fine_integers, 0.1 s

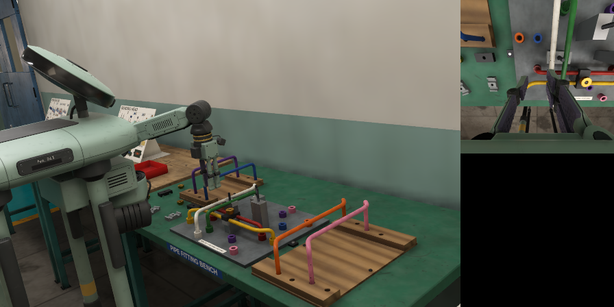R 552 45 140, 1 0 -100, 0 -100 0, 34. Base. Camera -290 -1213 652, 58 77 -27, 77 -62 -13
55225,4470,14036,31376,43,95,3429,0,0,0

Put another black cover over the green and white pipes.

56139,9844,13312,31451,387,-2,6411,4,2,0
